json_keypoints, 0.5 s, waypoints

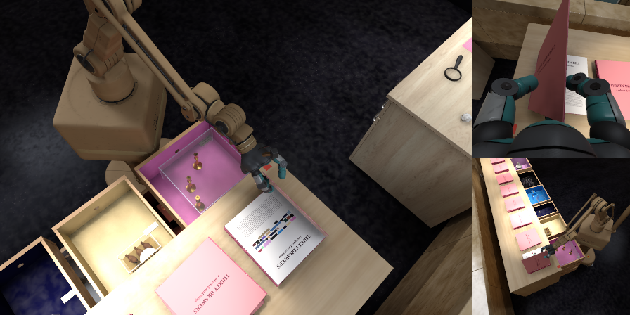R 608 -412 218, 59 -55 -58, -80 -51 -33, 46, tips 0 -33 120, 29 17 120, -29 17 119. Camera 500 -816 1151, 0 45 -89, 100 4 2
{"arm": {"points": [536.6, -345.5, 287.8, 634.3, -395.0, 228.6, 581.8, -428.4, 206.7], "thumb": [0.0, -33.0, 119.5], "index": [29.4, 17.0, 119.7], "middle": [-28.9, 16.7, 119.2]}}

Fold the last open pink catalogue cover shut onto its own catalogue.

{"arm": {"points": [498.1, -389.1, 253.8, 591.2, -448.6, 196.5, 537.0, -461.8, 160.5], "thumb": [0.0, -33.6, 119.2], "index": [29.2, 17.0, 119.7], "middle": [-28.9, 17.3, 120.0]}}
